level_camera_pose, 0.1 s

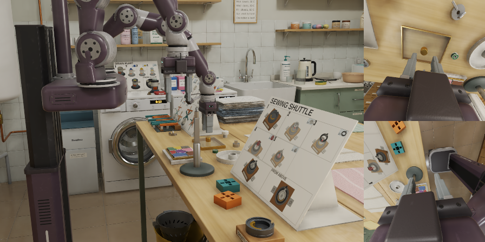R -14 174 1123, -1 100 -1, -97 -1 -25, 51. L 105 386 1579, 0 100 0, 26 0 -96, 39. Base. Camera 461, 0 22 98, 100 2 0
R497544531499600499403499475051 L526596645500600500526500404039 B500500500

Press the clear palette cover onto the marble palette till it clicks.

L527599646500600501527500404039
